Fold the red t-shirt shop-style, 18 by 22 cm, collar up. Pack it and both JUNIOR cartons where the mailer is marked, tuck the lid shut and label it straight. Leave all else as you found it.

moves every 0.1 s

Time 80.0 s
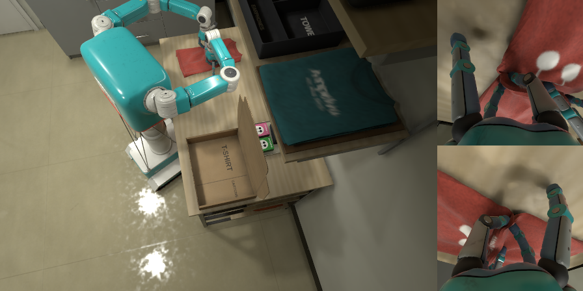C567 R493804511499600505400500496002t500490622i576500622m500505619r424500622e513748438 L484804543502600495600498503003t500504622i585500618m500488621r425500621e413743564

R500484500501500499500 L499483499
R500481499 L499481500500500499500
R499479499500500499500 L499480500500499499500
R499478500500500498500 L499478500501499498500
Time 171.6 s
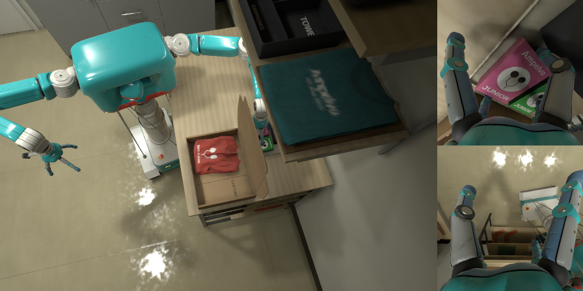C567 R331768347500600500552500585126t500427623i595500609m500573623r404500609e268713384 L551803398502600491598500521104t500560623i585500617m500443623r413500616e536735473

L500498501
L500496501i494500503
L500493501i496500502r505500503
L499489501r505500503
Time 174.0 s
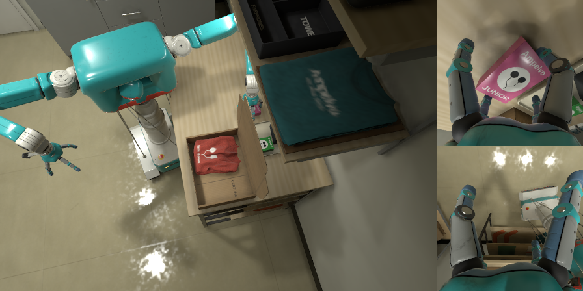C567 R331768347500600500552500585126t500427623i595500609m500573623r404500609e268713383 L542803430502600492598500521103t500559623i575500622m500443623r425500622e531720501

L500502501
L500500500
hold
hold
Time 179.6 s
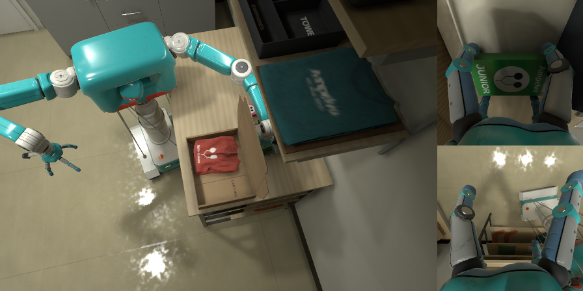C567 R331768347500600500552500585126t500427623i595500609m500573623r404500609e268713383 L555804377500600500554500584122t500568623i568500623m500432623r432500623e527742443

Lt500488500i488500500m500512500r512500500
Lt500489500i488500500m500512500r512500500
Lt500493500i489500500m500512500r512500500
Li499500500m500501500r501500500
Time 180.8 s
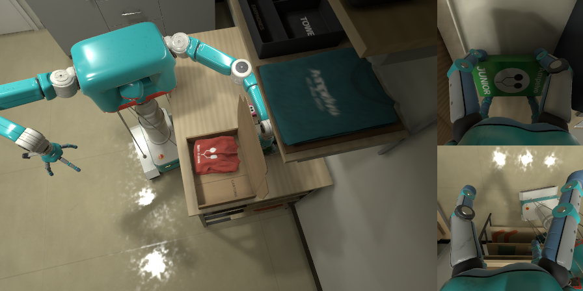C567 R331768347500600500552500585126t500427623i595500609m500573623r404500609e268713383 L555804377500600500554500584098t500557624i555500623m500446623r447500623e527742443

Li482501500m501516500r514501500
L499497500i482501500m501516500r514501500
L499493501i482502500m501516500r514502500
L500490501i483502500m501516500r514502500
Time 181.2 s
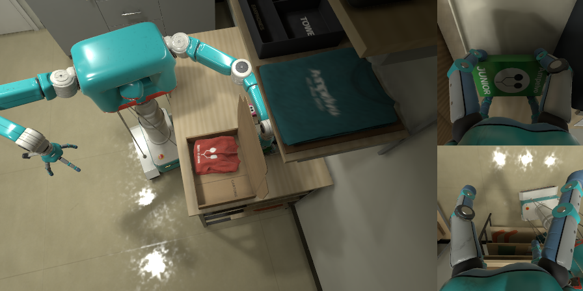C567 R331768347500600500552500585126t500427623i595500609m500573623r404500609e268713383 L555803377500600500554500584098t500557624i555500624m500446623r447500623e527741444

L500487502i483502500m501516500r514502500
L499484502500501500500i482502500m501516500r514502500
L498484504i482503500m502516500r514503500
L498486506i482503500m502516500r514503500
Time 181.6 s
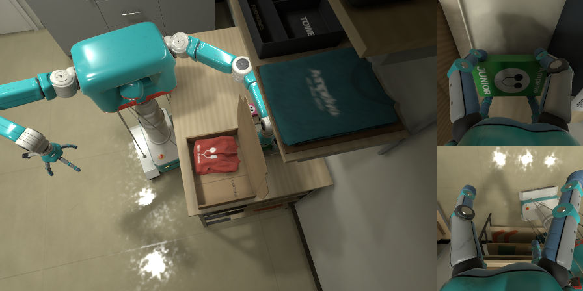C567 R331768347500600500552500585126t500427623i595500609m500573623r404500609e268713383 L555798377500600500555500584098t500557624i555500624m500446623r447500623e528738445

L497488510500501500500i482503500m502516500r514503500
L496489514500502500500i482503500m502516500r514503500
L495490522500502500500i482503500m502516500r514503500
L493491529500502500500i482503500m502516500r514503500
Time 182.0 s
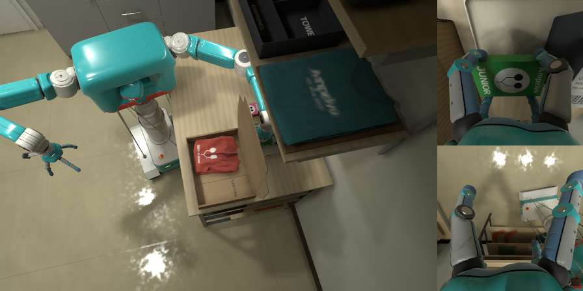C567 R331768347500600500552500585126t500427623i595500609m500573623r404500609e268713383 L554793384500600500557500582098t500557624i555500624m500446623r447500623e531735453

L491491536500503500500i482504500m502515500r514504500
L489491542500503500500i482504500m502515500r513504500
L488491545500503500500i482504500m502515500r513504500
L487491545500503501500i482504500m502515500r513504500
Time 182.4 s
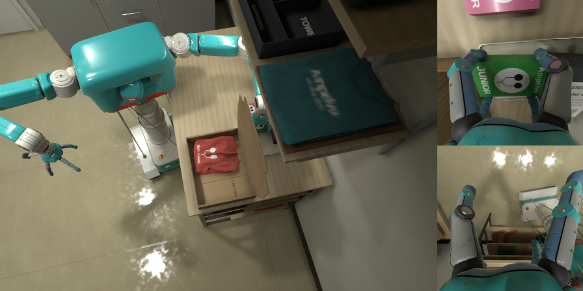C567 R331768347500600501552500585126t500427623i595500609m500573623r404500609e268713383 L550790398500600500560500580098t500557624i555500624m500446623r447500623e535730473

L485489542500504501500i482504500m503515500r513504500
L483487540500506501500i482504500m503515500r513504500
L480486538501508500500i482504499m503515500r513504500
L478485535501509500500t501491500i482504499m503514500r513504500
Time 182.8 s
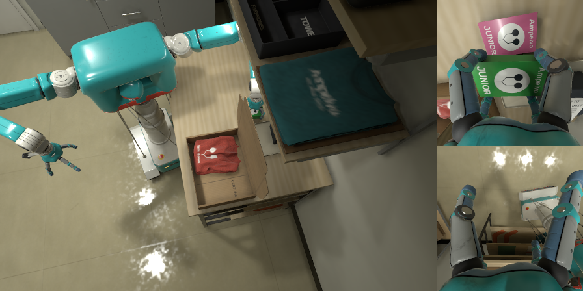C567 R331768347500600500552500585126t500427623i595500609m500573623r404500609e268713383 L542785418500600500567500574098t500557624i555500624m500446623r447500623e534722491

L475486531500509501500i481504499m503514500r513504500
L473487524500509501500i482504500m503514500r513505500
L470489517501511500500i482505500m503514500r513505500
L465491511501513500500i481505500m503514500r513505500
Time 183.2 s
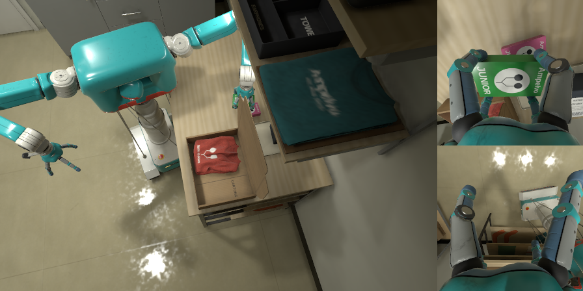C567 R331768347500600500552500585126t500427623i595500609m500573623r404500609e268713383 L531780429500600500577500564098t500557624i555500623m500446623r447500623e530716502

L461493506500513501500i481505500m503514500r513505500
L460494502500513501500i481505500m503514500r513505500
L460495496500513501500i481505500m503514500r513505500
L462496490500511500500t501491501i481505500m503514500r513505500
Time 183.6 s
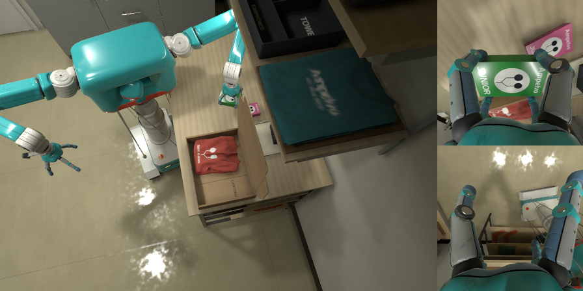C567 R331768347500600500552500585126t500427623i595500609m500573623r404500609e268713383 L513778430500600500588500547098t500557624i555500623m500446623r447500623e530715501

L462496484500510500500i481505499m503514500r513505500e510507471
L463496480500510500500i481505499m503513500r513505500
L465497478500509501500i481505499m503513500r512505500
L467499477500508501500i481505500m503513501r512505500
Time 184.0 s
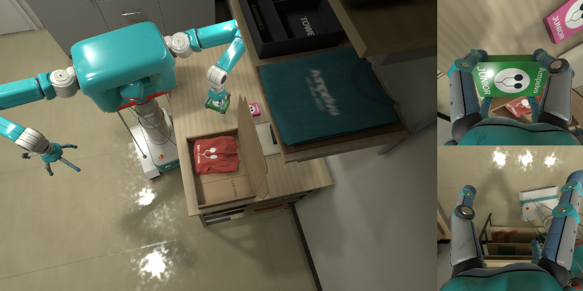C567 R331768347500600500552500585126t500427623i595500609m500573623r404500609e268713383 L499777424500600500594500535098t500557624i555500623m500446623r447500623e534719485

L468499476499507500500i481505500m503513501r512505500
L469498474499505500500i481505499m503513500r513505500
L471498472500504501500t501491501i481505500m503513500r513505500
L472499470500504501500i481506500m503513500r513506500
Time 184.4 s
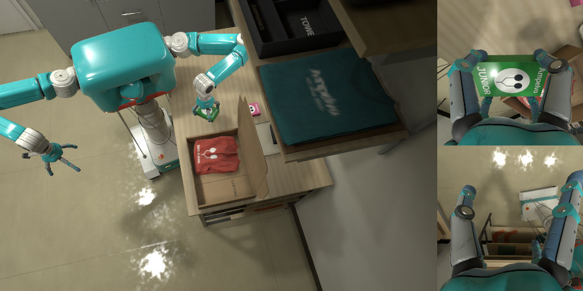C567 R331768347500600500552500585126t500427623i595500609m500573623r404500609e268713383 L484777411500600500597500525098t500557624i554500623m500445624r446500623e533725465

L473499469500505500500i481506499m503513500r512506500
L473499469499505500500i480506499m504513500r512506500e485504456
L473499469499504500500t501490500i480506499m504513500r512506500e483503459
R500499501 L473499470499503500500i481506499m504513500r512506500e480503460
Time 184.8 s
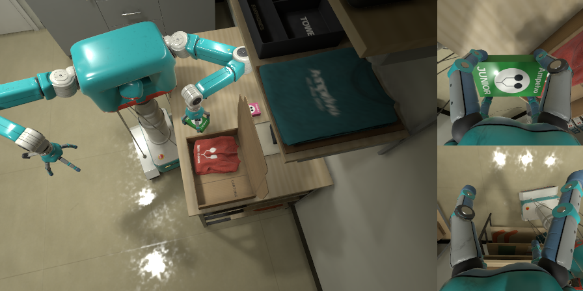C567 R331768347500600500552500585126t500427623i595500609m500573623r404500609e268712383 L472777397500600500598500518098t500556624i554500623m500445624r446500623e527727445

L473499470500503500500i481506499m504513500r513506500e479504463
L474498470i480506499m504513500r513506500e477502466
L475500472500502500500t501491501i481506500m504513500r513506500e477502469
L477499473t501491501i481506500m504513500r513506500
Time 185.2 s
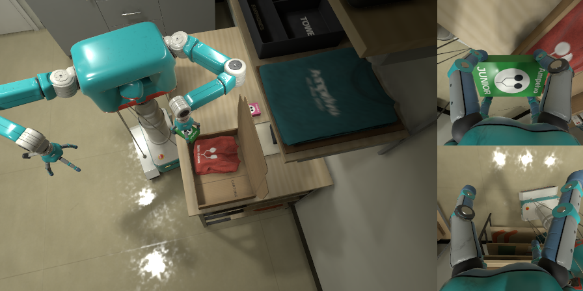C567 R331768347500600500552500585126t500427623i595500609m500573623r404500609e268713383 L460777384500600501599500515097t500556624i554500623m500445624r446500623e517728430

L479500476499501500500i481506499m504513500r513506500
L481500478499501500500i480506499m504512500r512506500
L484500480i480506499m504512500r512506500
L486499483499501501500i481506499m504512500r512506500
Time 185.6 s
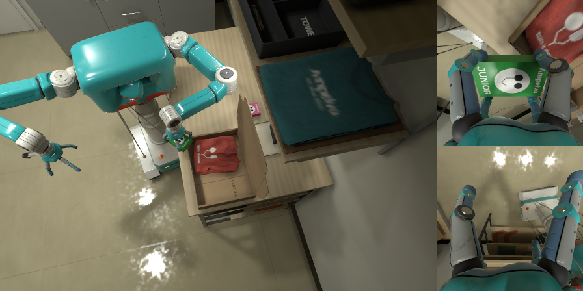C567 R331768347500600500552500585126t500427623i595500609m500573623r404500609e268713383 L452778374500600500599500513098t500556624i554500623m500445624r446500623e508729420

L487499485i480506499m504512500r513506500
L489499487500501500500i480506499m504512500r513506500
L491499489i480506499m504512500r512506500
L493499492i481506499m504512500r512506500
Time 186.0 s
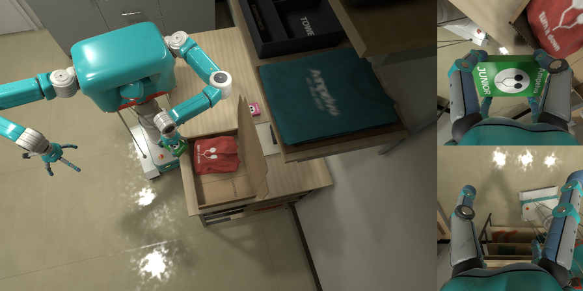C567 R331768347500600500552500585126t500427623i595500609m500573623r404500609e268713383 L447778368500600500599500512098t500556624i554500623m500445624r446500623e502729416

L495499495t501490500i481506499m504512500r512506500
L497499497t501490500i480506499m504512500r512506500
L498499498t501490500i480506499m504512500r512506500
Li480506499m504513500r513506500
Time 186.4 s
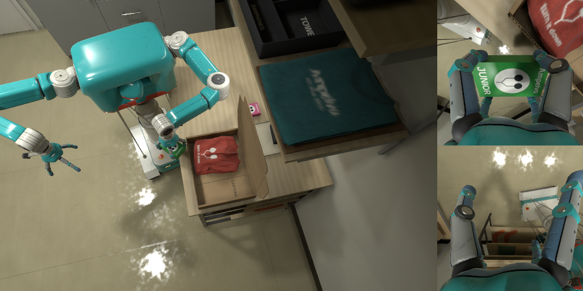C567 R331768347500600500552500585126t500427623i595500609m500573623r404500609e268713383 L445778366500600500599500512097t500556624i554500623m500445623r446500623e500729414

Li480506499m504513500r513506500
Li481506499m504513500r513506500
Li481506499m504513500r513506500
R501499501 L501498502i481506499m504513500r513506500 B501499497
Li481506499m504513500r513506500 B503499488
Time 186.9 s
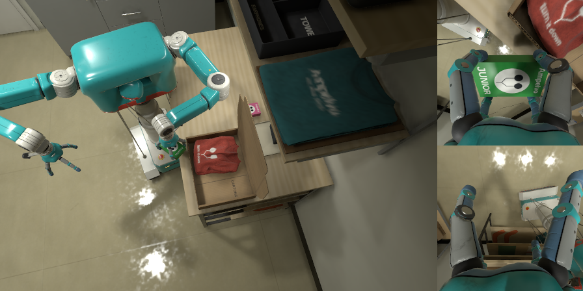C567 R331768347500600500552500585126t500427623i595500609m500573623r404500609e268713383 L445778366500600500599500512097t500556624i554500623m500445623r446500623e500729414

Li481506499m504513500r513506500 B507499473
R498498501 L498498500i481506499m504513500r513506500 B511498460
R498499500 L498499499500501500500i481506499m504513500r513506500 B514496453
Li481506499m504513500r513506500 B516495446
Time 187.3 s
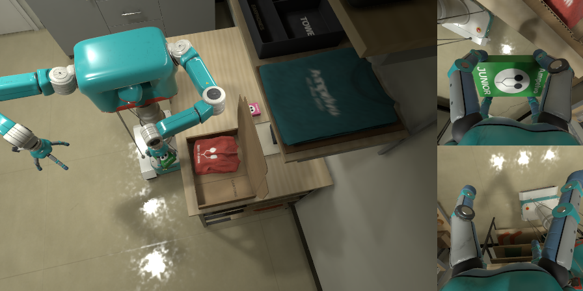C567 R319768351500600500562500578126t500427623i595500609m500573623r404500609e262713395 L435778356500600500600500499097t500556624i554500623m500445623r446500623e496729397

Li481506499m504513500r513506500 B518493443
R499499501 L499499500i481506499m504513500r513506500 B520491443
Li481506499m504513500r512506500 B521489445
Li481506499m504513500r512506500 B520487448
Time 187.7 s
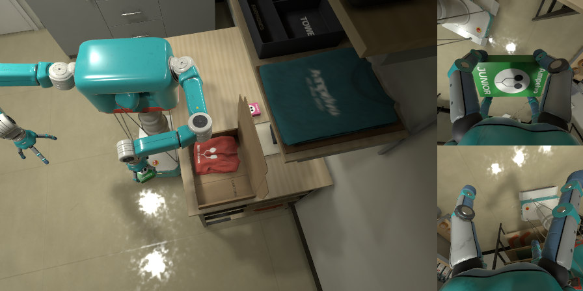C567 R300768362500600500578500562126t500427623i595500609m500573623r404500609e254713418 L414778340500600500597500476097t500556624i554500623m500445623r446500623e483729366

Li481506499m504513500r512506500 B518484454
Li481506499m504513500r513506500 B517482462
R500499500 Li481506499m504513500r513506500 B515480472
Li481506499m504513500r513506500 B512479483
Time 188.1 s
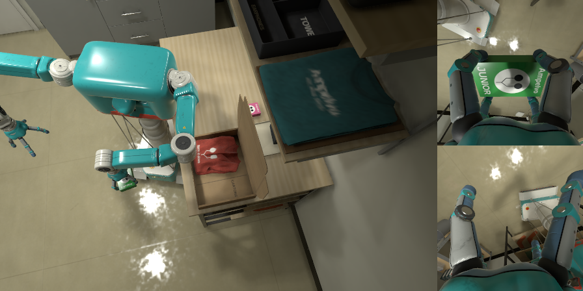C567 R287768374500600500589500546126t500427623i595500609m500573623r404500609e252713436 L394778330500600500591500458097t500556624i554500623m500445623r446500623e467729344

R501498500 L501498501i481506499m504513500r512506500 B509477495
Li481506499m504513500r512506500 B507476501
Li481506499m504513500r512506500 B509476503
Li481506499m504513500r512506500 B518476504
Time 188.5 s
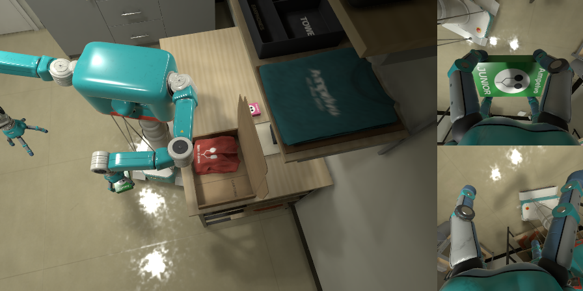C567 R285768374500600500590500543126t500427623i595500609m500573623r404500609e252713438 L391778328500600500589500455097t500556624i554500623m500445623r446500623e465729339

R499500499 Li481506499m504513500r512506500 B530476511
R500501496500500500500 L500501496i481506499m504513500r512506500 B542477518
Li481506499m504513500r512506500 B551478520
L501499499i481506499m504513500r512506500 B558479521
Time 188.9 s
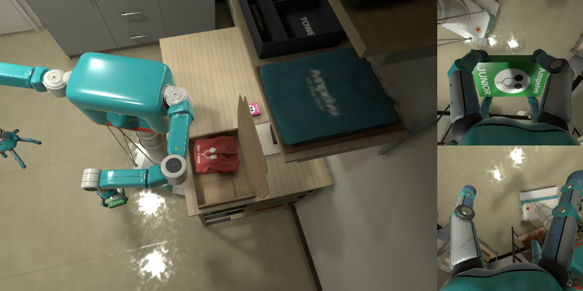C567 R281768357500600500591500542126t500427623i595500609m500573623r404500609e249713425 L387778310500600500589500454097t500556624i554500623m500445623r446500623e460729323

Li481506499m504513500r512506500 B564480522
Li481506499m504513500r512506500 B567482523
R500499499 Li481506499m504513500r512506500 B568483523
Li481506499m504513500r512506500 B566484523
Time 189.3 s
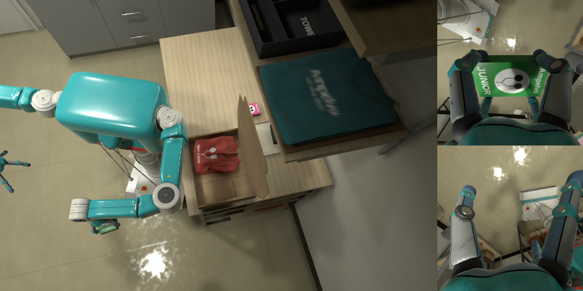C567 R276768331500600500591500542126t500427623i595500609m500573623r404500609e245713399 L382778283500600500589500454097t500556624i554500623m500445623r446500623e455729296

Li481506499m504513500r512506500 B562485523
Li481506499m504513500r512506500 B556485523
Li481506499m504513500r512506500 B548486523
Li481506499m505513500r512506500 B537486523
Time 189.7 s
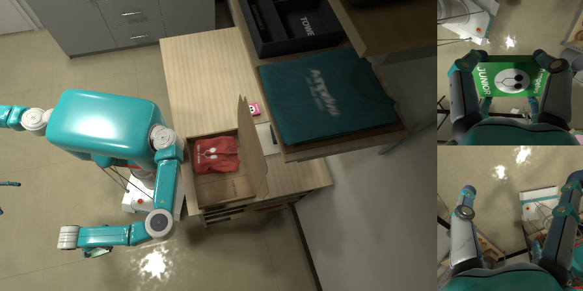C567 R273768312500600500591500542126t500427623i595500609m500573623r404500609e241713378 L378778264500600501589501454097t500556624i554500623m500445623r446500623e451729275

Li481506499m505513500r512506500 B525487523
Li481506499m505513500r512506500
Li481506499m505513500r512506500
Li481506499m505513500r512506500
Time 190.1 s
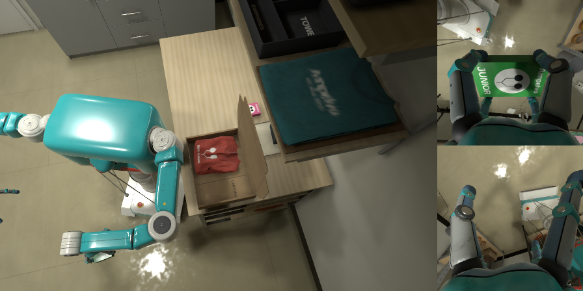C567 R274768303500600500589500546126t500427623i595500609m500573623r404500609e239713368 L382778260500600500591501458097t500556624i554500623m500445623r446500623e454729272

Li481506499m505513500r512506500
Li481506499m505513500r512506500
Li481506499m505513500r512506500
Li481506499m505513500r512506500
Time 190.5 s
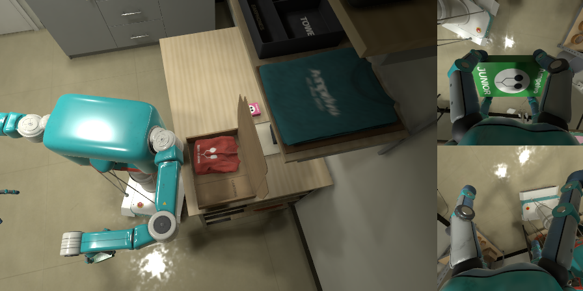C567 R274768303500600500589500546126t500427623i595500609m500573623r404500609e239713367 L382778260500600500591500458097t500556624i554500623m500445623r446500623e454729272

Li481506499m505513500r512506500
Li481506499m505513500r512506500
Li481506499m505513500r512506500
Li481506499m505513500r512506500 B500500501
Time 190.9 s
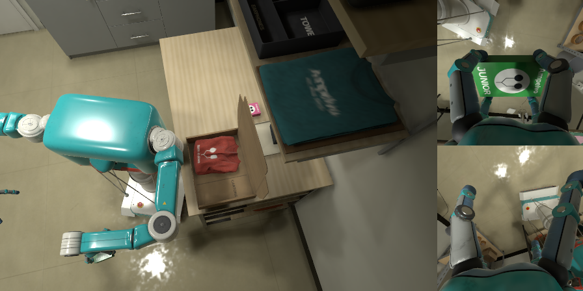C567 R274768303500600500589500546126t500427623i595500609m500573623r404500609e239713367 L382778260500600500591500458097t500556624i554500623m500445623r446500623e454729272

Li481506499m505513500r512506500 B500500504
Li481506499m505513500r512506500 B503500509
Li481506499m505513500r512506500 B504500519
Li481506499m505513500r512506500 B504500528
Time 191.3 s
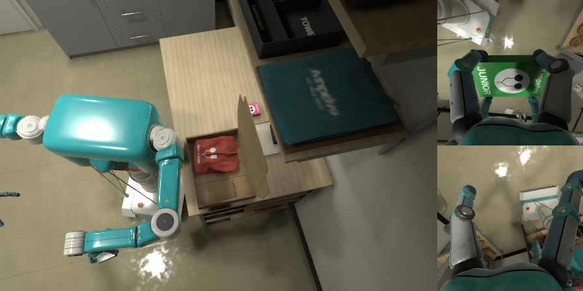C567 R276768299500600500587500549126t500427623i595500609m500573623r404500609e239713363 L385778259500600500592500461097t500556624i554500623m500445623r446500623e456729274

R501498501 Li481506499m505513500r512506500 B503501534
L501498502i481506499m505513500r512506500 B503503540
Li481506499m505513500r512506500 B503504546
Li481506499m505513500r512506500 B503505552
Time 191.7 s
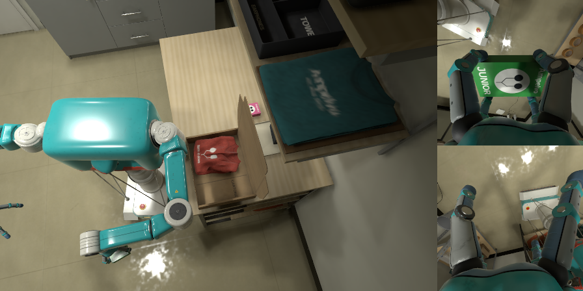C567 R285768285500600500580500560126t500427623i595500609m500573623r404500609e240713345 L398778260500600500596500473097t500556624i554500623m500445623r446500623e466729282

R501499499 Li481506499m505513500r512506500 B504506558
Li481506499m505513500r512506500 B504509561
L501499499i481506499m505513500r512506500 B504510565
Li481506499m505513500r512506500 B504513568
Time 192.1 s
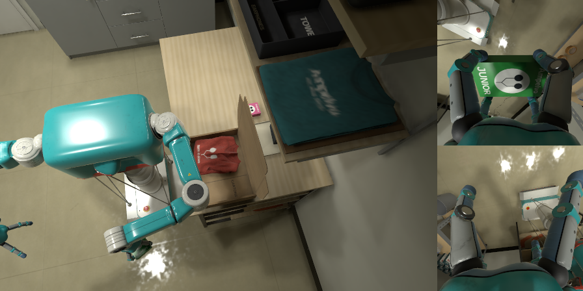C567 R303768264500600500567500575126t500427623i595500609m500573623r404500609e246713315 L419778263500600500600500493097t500556624i554500623m500445623r446500623e480729298

Li481506499m505513500r512506500 B504515568
Li481506499m505513500r512506500 B504518569
L500499501i481506499m505513500r512506500 B504520571
Li481506499m505513500r512506500 B504523573
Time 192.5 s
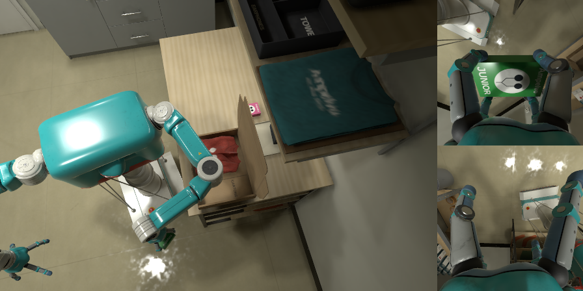C567 R328768246500600500547500588126t500427623i595500609m500573623r404500609e261713282 L441778271500600500599500517097t500556624i554500623m500445623r446500623e493729320

Li481506499m505513500r512506500 B505526574
Li481506499m505513500r512506500 B506528576
R501499501 Li481506499m505513500r512506500 B507531574
R500499501 Li481506499m505513500r512506500 B508533571
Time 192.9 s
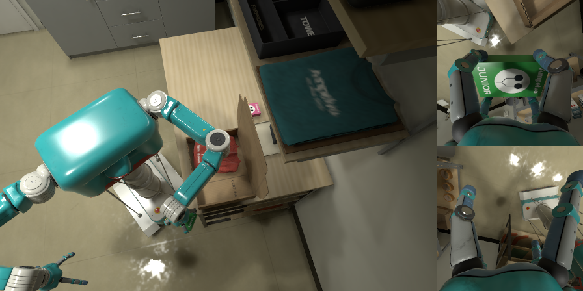C567 R361768233500600500522500597126t500427623i595500609m500573623r404500609e286713251 L463778287500600500591500542097t500556624i554500623m500445623r446500623e500729347

Li481506499m505513500r512506500 B510536563
Li481506499m505513500r512506500 B510538558
Li481506499m505513500r512506500 B509541553
Li481506499m505513500r512506500 B508543549
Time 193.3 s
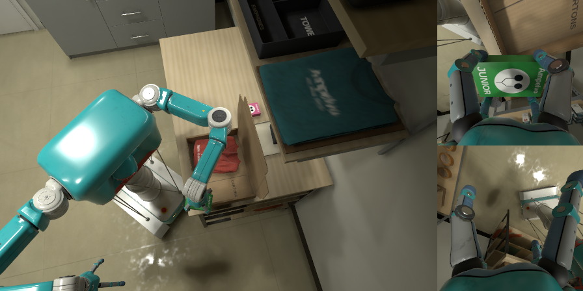C567 R393768227500600500499500600126t500427623i595500609m500573623r404500609e317713227 L480778304500600500579500562097t500556624i554500623m500445623r446500623e502729372

Li481506499m505513500r512506500 B507546544
Li481506499m505513500r512506500 B506548540
Li481506499m505513500r512506500 B506550535
R499499501 Li481506499m505513500r512506500 B506552529
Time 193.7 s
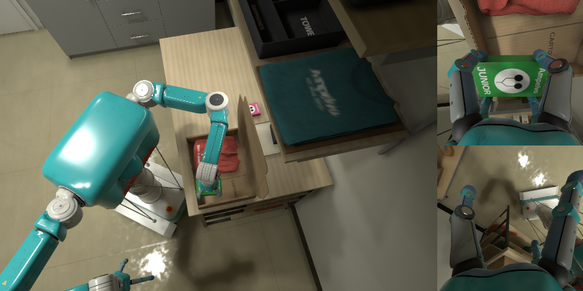C567 R418768228500600500482500598126t500427623i595500609m500573623r404500609e345713214 L490778319500600500566500575097t500556624i554500623m500445623r446500623e499729390

R499499500 Li481506499m505513500r512506500 B504553523
Li481506499m505513500r512506500 B503555516
Li481506499m505513500r512506500 B503556511
Li481506499m505513500r512506500 B502558504
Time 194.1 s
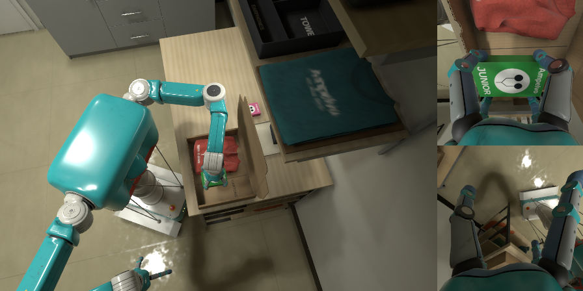C567 R433768230500600500471500596126t500427623i595500609m500573623r404500609e363713208 L496778328500600500558500581097t500556624i554500623m500445623r446500623e497729401

Li481506499m506513500r512506500 B501559496
R497498500 Li481506499m506513500r512506500 B500559493
L498497500i481506499m506513500r512506500
Li481506499m506513500r512506500
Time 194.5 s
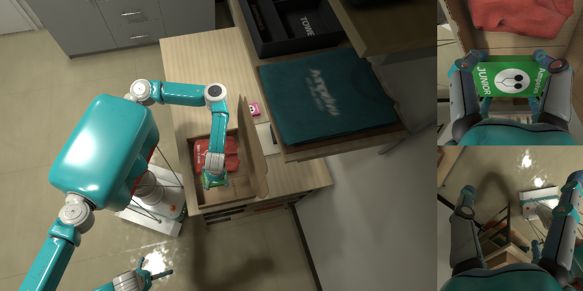C567 R433768230500600500473500596126t500427623i595500609m500573623r404500609e364713207 L496778327500600500559501581097t500556624i554500623m500445623r446500623e497729401

Li481506499m506513500r512506500
Li481506499m506513500r512506500
Li481506499m506513500r512506500
Li481506499m506513500r512506500
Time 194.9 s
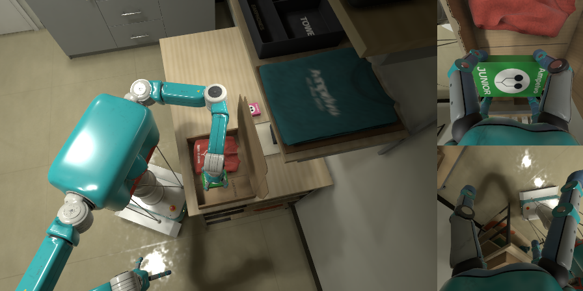C567 R432768230500600500473500596126t500427623i595500609m500573623r404500609e362713208 L496778326500600500560500580097t500556624i554500623m500445623r446500623e498729399

Li481506499m506513500r512506500
Li481506499m506513500r512506500
Li481506499m506513500r512506500
Li481506499m506513500r512506500
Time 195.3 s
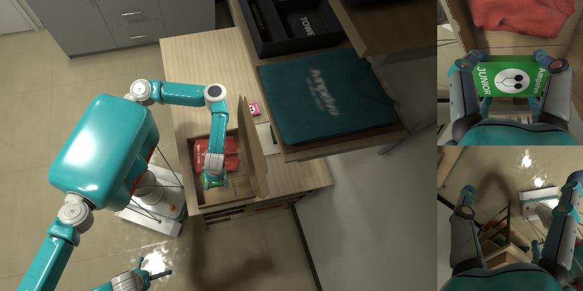C567 R432768230500600500473500596126t500427623i595500609m500573623r404500609e363713208 L496778327500600500559500581097t500556624i554500623m500445623r446500623e497729400

L501499500i481506499m506513500r512506500 B500500500
L503499500i481506499m506513500r512506500
L506499500i481506499m506513500r512506500
R503499501 L512501500500499500500i481506499m506513500r512506500
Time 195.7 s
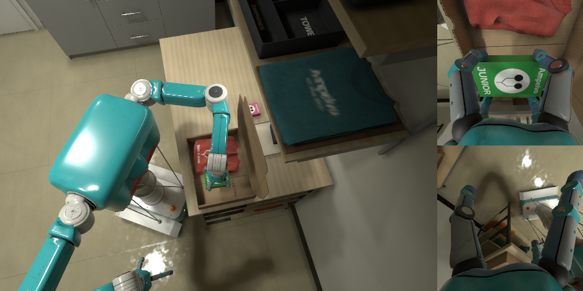C567 R433768230500600500473500596126t500427623i595500609m500573623r404500609e363713208 L499779326499600500559501581097t500556624i554500623m500445623r446500623e498729400

R499498501 L515502499i481506499m506513500r512506500
R497498500 L519504497i481506499m506513500r512506500
L523507496500499500500i481506499m506513500r512506500
L523508497i481506499m506513500r512506500
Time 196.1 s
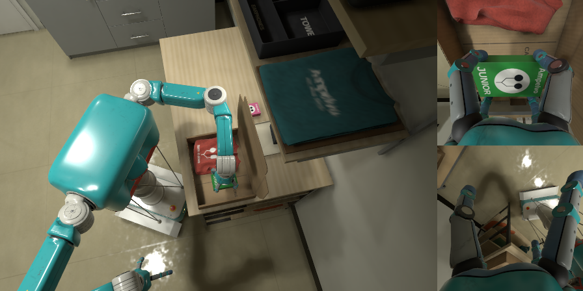C567 R433768230500600500472500596126t500427623i595500609m500573623r404500609e363713208 L508781325499600500557500582097t500556624i554500623m500445623r446500623e497731398

L520509499500499499500i481506499m506513500r512506500
L518511500500499499500i481506499m506513500r512506500
L518512500500499500500i481506499m506513500r512506500
R499499500 L517513501500499500500i481506499m506513500r512506500
